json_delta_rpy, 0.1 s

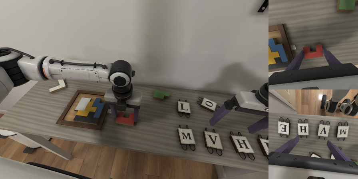R 427 -308 833, 0 0 -100, 0 100 0, 128. L 394 116 784, 0 0 -100, 5 -100 0, 82. Base. Camera 147 18 1260, 66 15 -74, 23 -97 0

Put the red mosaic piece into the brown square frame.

{"left": {"position": {"x": 0.5, "y": 0.0, "z": 8.5}, "grip": 0.55}}
